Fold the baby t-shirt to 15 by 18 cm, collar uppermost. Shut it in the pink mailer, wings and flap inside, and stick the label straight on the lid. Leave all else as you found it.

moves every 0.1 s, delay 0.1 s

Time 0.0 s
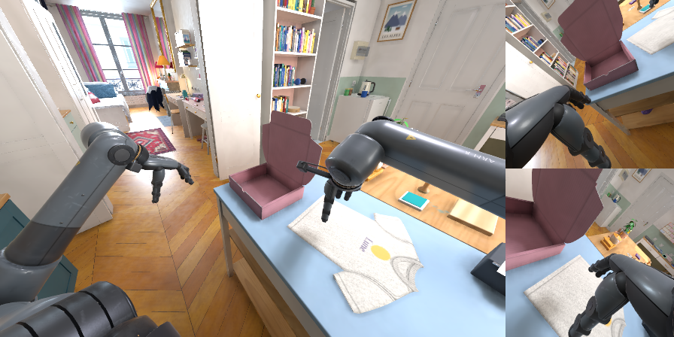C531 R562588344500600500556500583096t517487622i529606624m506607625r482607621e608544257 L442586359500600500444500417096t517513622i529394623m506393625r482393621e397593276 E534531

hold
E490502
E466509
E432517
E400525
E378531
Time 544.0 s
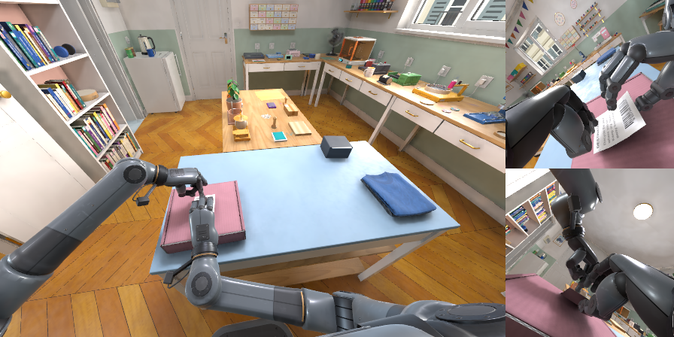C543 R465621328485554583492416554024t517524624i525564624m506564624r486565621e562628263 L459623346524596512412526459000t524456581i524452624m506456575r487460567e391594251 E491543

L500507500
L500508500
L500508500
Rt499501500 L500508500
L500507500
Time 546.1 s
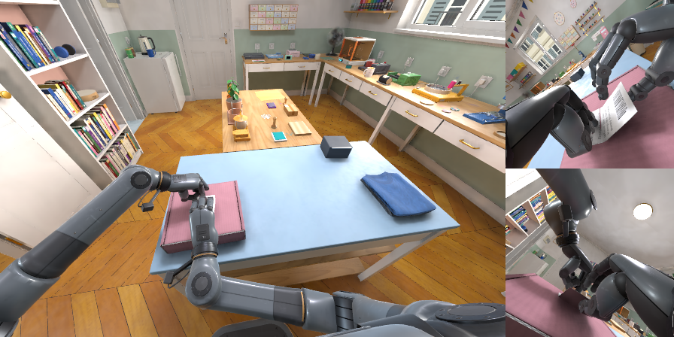C543 R465621328485554583492416553026t517523624i525565624m506565624r486566621e562628263 L459629346524596512413527460000t524456581i523453624m506456575r487460567e392597251 E491543

R500499498t501490499m500505500
R500498496t500496500 Li500501499
R500498497t499503500
R500498498t499507500 Li500503499
R500498498t500508500 Li500503499
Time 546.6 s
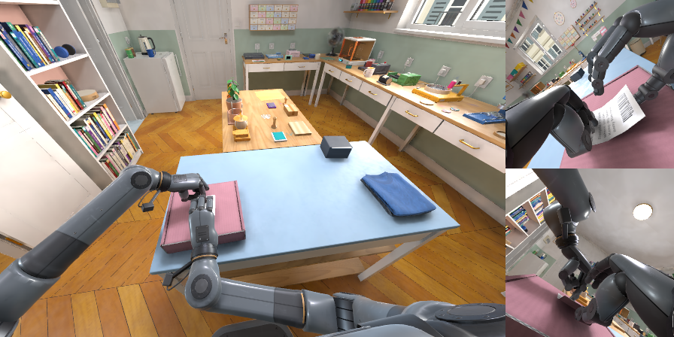C543 R465621327485554583492416554046t517511624i526574624m506574625r485574621e562628262 L459629346524596512413527460000t524455581i524452624m506456575r487460567e392597251 E491543

R501498497t500506500 Li500503499
R501498498 Li500503499
R500499499 Li500502500
Li500502499
Li500502499
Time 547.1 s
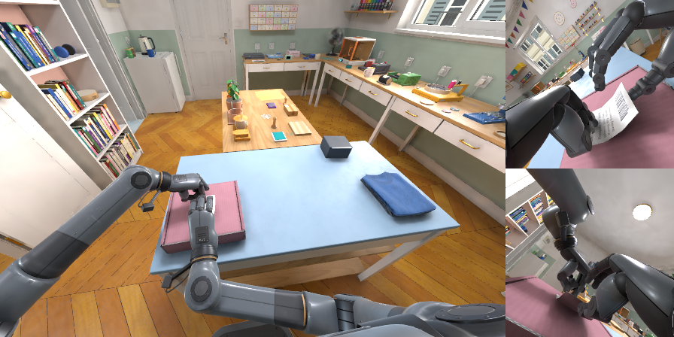C543 R465620326484554583492416554038t517520624i526574624m506574625r485574621e562628262 L459629346524596512413527460000t524456581i523453624m506456575r487460567e392597251 E491543

R500500500
hold
Lt500499500
R500500498
R501500496
R501500495
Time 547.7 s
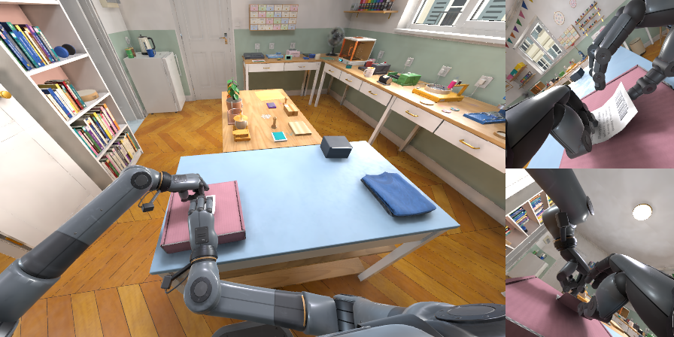C543 R465619325484554583492416554038t517520624i526574624m506574625r485574621e562628261 L459630346524596512413527460000t524457581i523453624m506456575r487460567e392597251 E491543

R501500495
R501499494 Li500501500
R502499493
R502499492 Li500501500
R501499492
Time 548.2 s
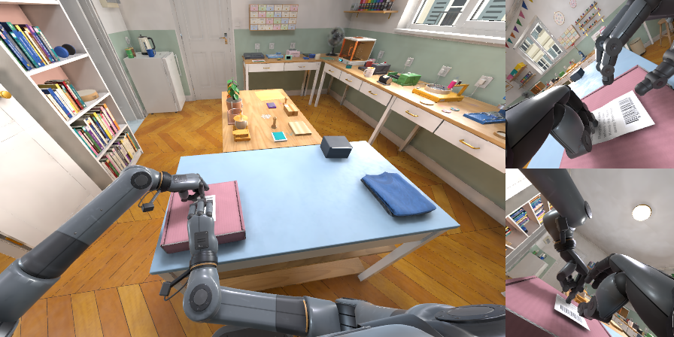C543 R466619322485554583492416554038t517520624i526574624m506574625r485574621e563629260 L459629346524596512413527460000t524456581i523453624m506456575r487460567e392597251 E491543

R501499493
R501499493
R501498494
R501498494
R501498495
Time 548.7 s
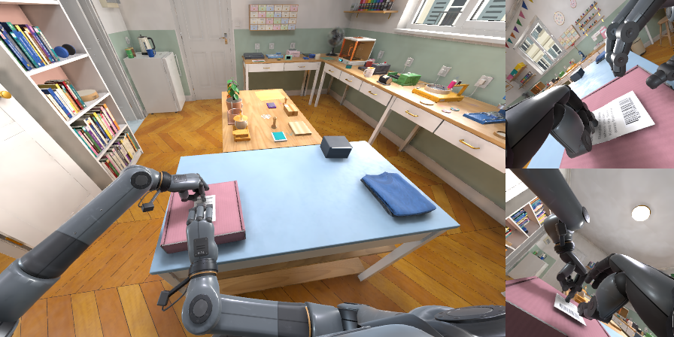C543 R467618317484554583492416554038t517520624i526574624m506574625r485574621e564629258 L459629346524596512413527460000t524456581i523453624m506456575r487460567e392597251 E491543

R501498496
hold
hold
Li500502499
hold
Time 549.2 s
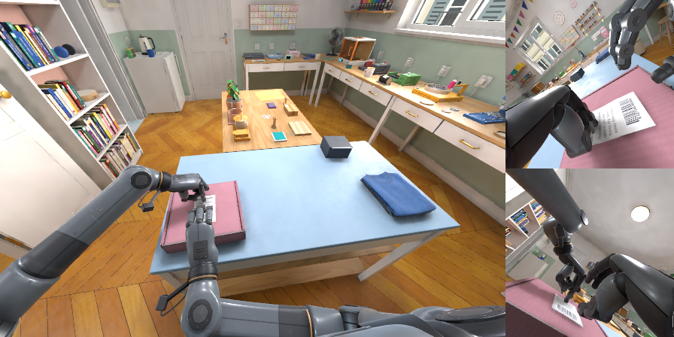C543 R467617316485554583492416554038t517520624i526574624m506574625r485574621e564629257 L459629346524596512413527460000t524456581i523453624m506456575r487460567e392597251 E491543

Rt500497500i500503500m500503500r500504500
R502499500t500491500i501509500m500509500r499509500 L499503500i500503499
R504497500t500486500i501514500m500514500r499514500 L499501500
R507496501t500483500i502517500m500517500r499516500 L499499500
R510495503t500482500i501515501m500518500r499515500 L500497500500500501500
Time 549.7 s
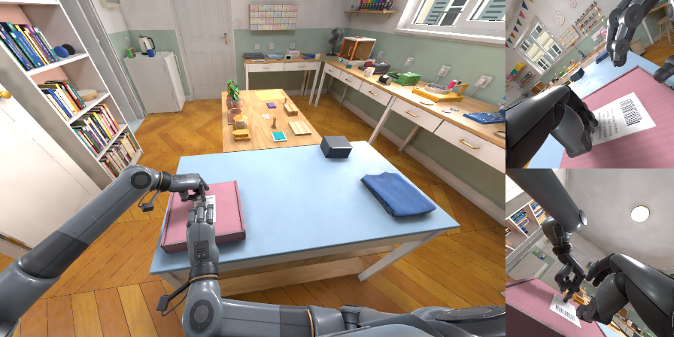C543 R468617315484554583492416554053t517512624i527582624m506582625r484582621e565629257 L459629346524596511413527459000t524456581i523453624m506456575r487460567e392597251 E491543

R514493503t500482499i501516500m500518500r499514500 L500496500i500501500
R519492504499500500500t500486498i501512499m500514500r499514500 L501495499i500499500
R525490508495501499500i501508498e519497499 L501495496
R531489512490501498500e519497496 L501496493
R537489514488501498500r500502500e521497492 L501497490i500499500
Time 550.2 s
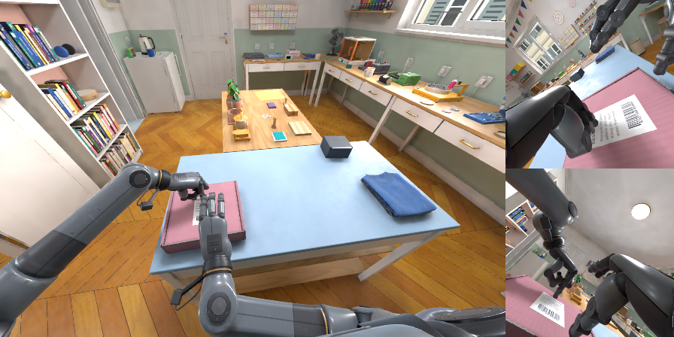C543 R477613318485557581491418557096t517488622i529605624m506606625r482605621e573628256 L459627345523597512412526459000t524456581i523453624m506456575r487460567e392596250 E491543

R541489515488502498500e522496491 L502497487
R542491515489502498500e523494492 L503500486
R542494514491501498500e525492493 L503503487
R539495512492501498500e524492494 L502504491e496497493
R534495511492502498500e519492495 L501504495
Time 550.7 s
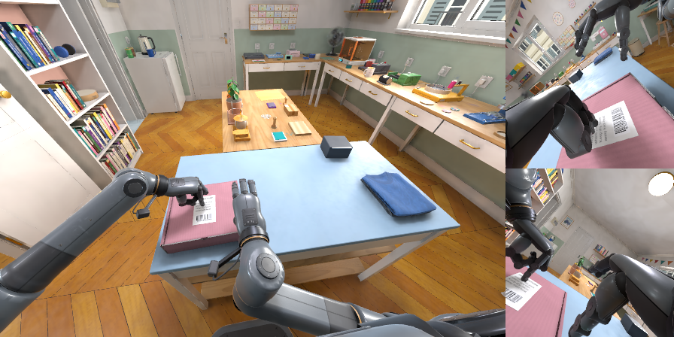C543 R499608325489574567490432573096t517487622i529604624m506607625r482607621e586625252 L460627339523597512412526459000t524456581i523453624m506456575r487460567e390596245 E491543

R526496509494502498500e514494497 L500504497
R520497507496501499500 L500505499
R516497505497501499500 L500505500
R512497504498501499500 L500504500
R508497502498500499500 L500503500
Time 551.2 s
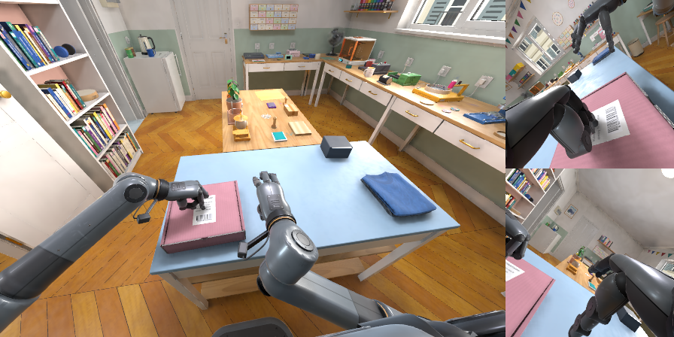C543 R513607329492581558489441580096t517487622i529604624m506607625r482607621e594622250 L460629337523597512412526460000t524456581i523453624m506456575r487460567e389595244 E491543

R505498501 L500503500
R502499501
hold
R500500501
Li500498501
hold
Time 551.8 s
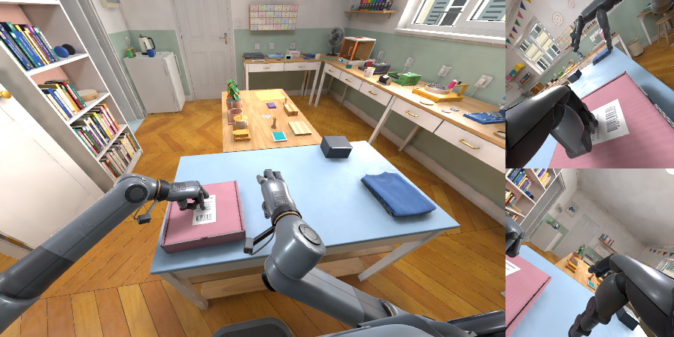C543 R515606330492582557489442581096t517487622i529604624m506607625r482607621e595621250 L460630337524596512412526460000t524456581i523453624m506456575r487460567e389595244 E491543

hold
Li500499500
Li500501500
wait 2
L500501500
L500500500
